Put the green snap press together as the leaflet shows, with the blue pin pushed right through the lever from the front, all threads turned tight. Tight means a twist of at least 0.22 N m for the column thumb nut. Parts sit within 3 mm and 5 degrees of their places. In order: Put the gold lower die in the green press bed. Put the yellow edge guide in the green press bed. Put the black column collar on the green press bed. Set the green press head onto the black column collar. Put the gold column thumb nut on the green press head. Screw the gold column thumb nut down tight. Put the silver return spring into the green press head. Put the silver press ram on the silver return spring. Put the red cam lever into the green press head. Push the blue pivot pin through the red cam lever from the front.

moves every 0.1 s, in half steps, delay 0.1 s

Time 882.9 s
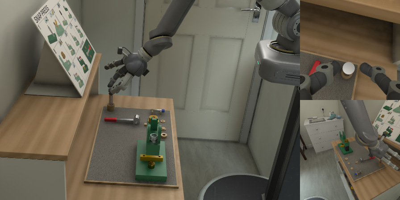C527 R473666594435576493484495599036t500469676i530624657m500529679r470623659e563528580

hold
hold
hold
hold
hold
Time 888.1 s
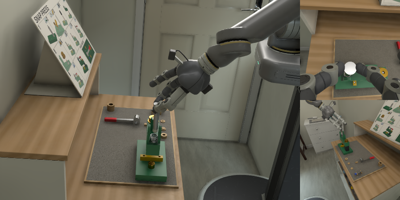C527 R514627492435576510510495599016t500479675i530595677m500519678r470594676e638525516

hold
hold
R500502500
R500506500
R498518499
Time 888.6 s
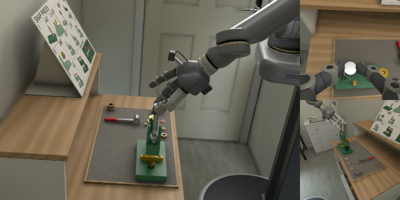C527 R514628492435576510509495599016t500479675i530595677m500519678r470594676e638526516

R498528499
R499530502
R501526503
R502520501
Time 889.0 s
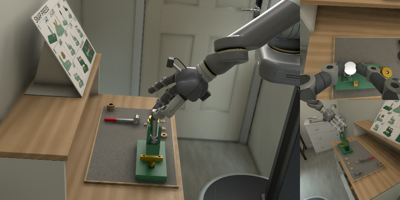C527 R514634492435576510509495599016t500479675i530595677m500519678r470594676e637529513

R500514500
R500508500
R500504500
hold
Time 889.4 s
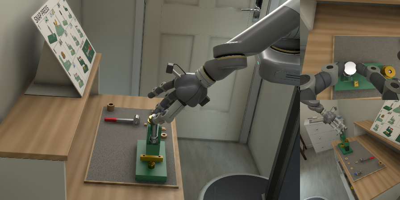C527 R514637492435576510509495599016t500479675i530595677m500519678r470594676e637531512

hold
hold
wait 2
R501500503
R501504503
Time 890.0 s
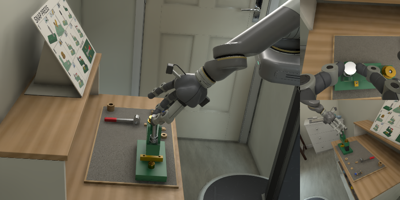C527 R514637492435576510509495599016t500479675i530595677m500519678r470594676e637531512

R500510500
R500522500
R502534501
R504548502
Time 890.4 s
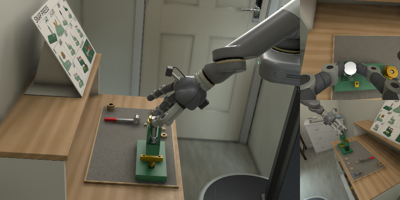C527 R514640492435575510509495599016t500479675i530595677m500519678r470594676e636533510

R498556499
R500540500
R503526504
R502516501
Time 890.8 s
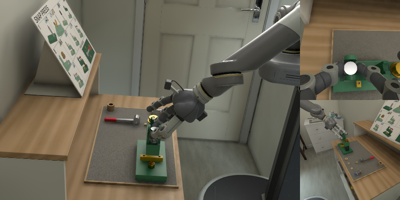C527 R514650492435576510510495599016t500479675i530595677m500519678r470594676e635539507

R500510500
hold
hold
hold
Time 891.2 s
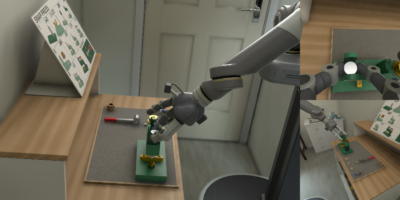C527 R514652492435576510509495599016t500479675i530595677m500519678r470594676e634540507

hold
Rt500512495m500480492
Rt500504499m500493498
R500496500t500499500m500501500
Rt500498500m500502500
Rt500497500m500503500
Rt500496500m500503500
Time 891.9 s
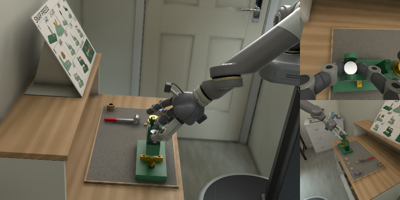C527 R514651492435576510509495599020t500478676i530595677m500521678r470594676e634540507

Rt500495500i500515492m500505500r500514493
Ri500520488m500504500r500520489
Rt500497500i500521487r500522486
Ri500516489r500516489
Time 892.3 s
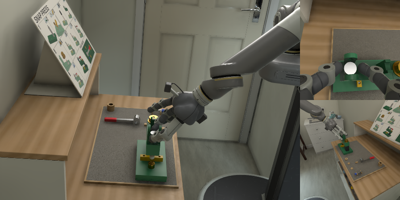C527 R514651492435576510509495599030t500473676i530609669m500526678r470609669e634540507

R499494502i500512491r500512491
R499484502i500507494r500508494
R502464501
R501444503i500502498
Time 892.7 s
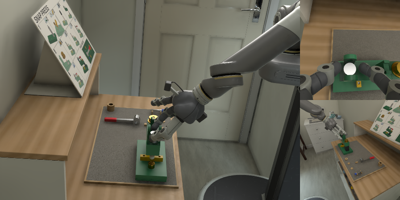C527 R514649492435576510509495599031t500472676i530622659m500527678r470624658e635537508

R496424513499500497500i500504496
R490422531499500493500e479426554
R480460561497502483500e441426563
R469506589496502476500i500503497e409440565
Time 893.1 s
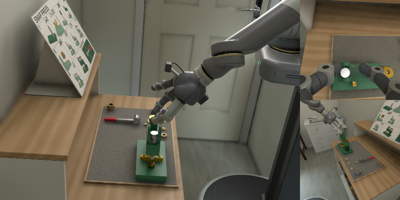C527 R512634496438578509509495599031t500472676i530622660m500527678r470624657e630523519

R465534596497500474500e400460561
R469546594497500474500e404480552
R471550593496500476500e408494545
R469552592496502476500i500503497e412506540
